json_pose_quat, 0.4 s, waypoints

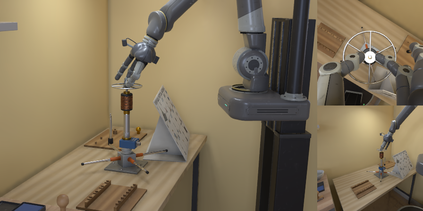R 527 -97 356, 47 5 -88, 14 -99 1, 22, tips 0 -24 175, 30 94 177, 0 21 178, -30 94 176. Base. Camera 543 1617 656, -8 -97 -22, -100 8 2
{"arm": {"position": [0.527, -0.097, 0.356], "rotation": [0.011, -0.968, -0.067, -0.242], "gripper": 0.022, "thumb": [0.000, -0.024, 0.175], "index": [0.030, 0.094, 0.177], "middle": [0.000, 0.021, 0.178], "ring": [-0.030, 0.094, 0.176]}, "base": [0.000, 0.000, 0.000]}

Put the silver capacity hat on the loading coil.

{"arm": {"position": [0.527, -0.098, 0.347], "rotation": [0.011, -0.968, -0.067, -0.243], "gripper": 0.007, "thumb": [0.000, -0.003, 0.168], "middle": [0.000, -0.011, 0.164]}}
